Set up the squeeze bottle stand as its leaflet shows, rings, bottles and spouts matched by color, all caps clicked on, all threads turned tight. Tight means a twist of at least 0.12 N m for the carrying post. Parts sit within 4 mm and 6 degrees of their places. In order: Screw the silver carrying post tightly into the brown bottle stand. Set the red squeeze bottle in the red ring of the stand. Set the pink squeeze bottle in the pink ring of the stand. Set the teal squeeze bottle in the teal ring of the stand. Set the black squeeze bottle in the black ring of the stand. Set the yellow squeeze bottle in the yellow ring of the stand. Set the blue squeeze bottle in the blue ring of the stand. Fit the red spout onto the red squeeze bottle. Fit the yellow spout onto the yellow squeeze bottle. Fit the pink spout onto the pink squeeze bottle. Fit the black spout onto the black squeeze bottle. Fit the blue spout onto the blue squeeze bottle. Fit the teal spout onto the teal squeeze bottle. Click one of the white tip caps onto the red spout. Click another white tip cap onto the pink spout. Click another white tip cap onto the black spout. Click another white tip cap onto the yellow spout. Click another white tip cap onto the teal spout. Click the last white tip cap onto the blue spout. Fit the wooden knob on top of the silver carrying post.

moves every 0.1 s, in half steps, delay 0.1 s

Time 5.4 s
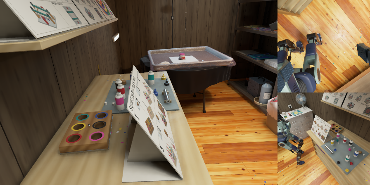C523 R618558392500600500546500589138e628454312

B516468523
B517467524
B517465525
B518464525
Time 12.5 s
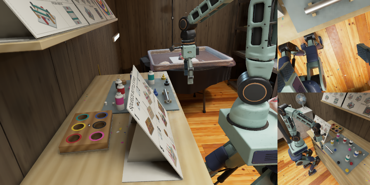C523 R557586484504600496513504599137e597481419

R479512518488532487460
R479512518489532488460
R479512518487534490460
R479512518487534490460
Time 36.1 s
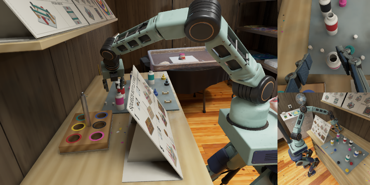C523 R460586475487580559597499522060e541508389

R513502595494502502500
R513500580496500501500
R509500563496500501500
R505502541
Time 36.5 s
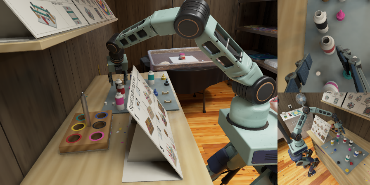C523 R464586496488582556598500521060e538507403

R504502525
R502500509
R500500503
R500500500
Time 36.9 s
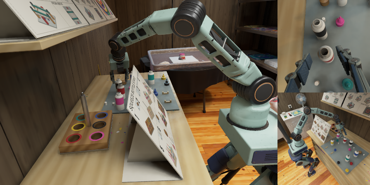C523 R464586503488583555598500521061e537507408

hold
R500502500
R501514504
R500530507
R500546513500502500500
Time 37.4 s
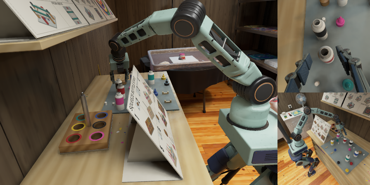C523 R464588503488583555598500521060e536508408

R499554516
R498546514
R498528507
R500512503
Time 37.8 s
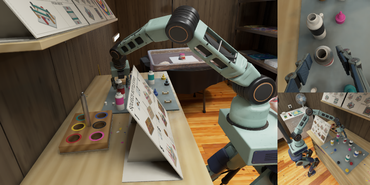C523 R464597506489583555598500520061e532512410

hold
hold
R500500500499500498480
hold
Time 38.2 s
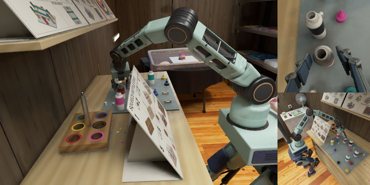C523 R464600506488583555598500520061e532513410

R500500500500500500500
hold
hold
hold
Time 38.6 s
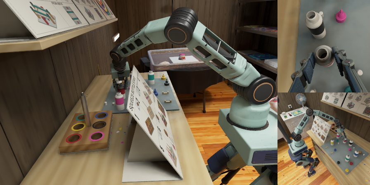C523 R464600506489583555598500520043e532513411

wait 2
R497488492500498500500
R491476482500496500500
R481466457500490500500
R469462436500484500500e519480466
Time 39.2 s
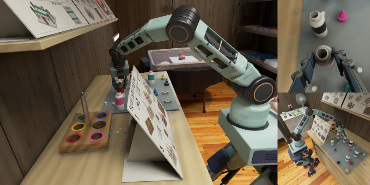C523 R463596503487583554597500522043e533512410

R459466415500482500500
R453474407498480501500
R456482401498478501500
R465486396500478500500
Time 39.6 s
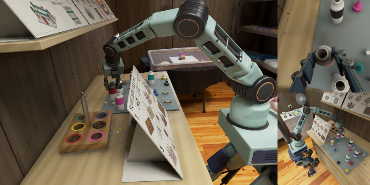C523 R454589485479583551593501537043e537507402

R477492392499478498500
R489494391499478496500
R501494394498478494500
R504496392497478492500
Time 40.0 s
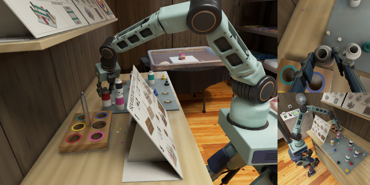C523 R450587461472584547585499552043e544503393

R506498391497480492500
R506498391498480494500
R499498391496478495500
R489500391498476497500
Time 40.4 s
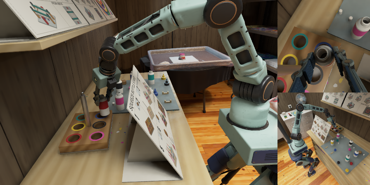C523 R451587436469586541576496565043e552499387

R469502398500474500500
R451502404500472503500
R433502417501472504500
R424502432500472507500
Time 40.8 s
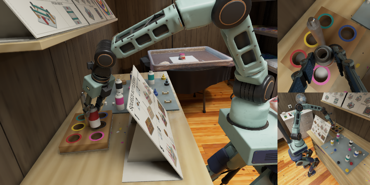C523 R443587414461586534561497579043e554500382

R426504448500474507500
R438502467500480507500
R457502479499486506500
R473502488500492503500
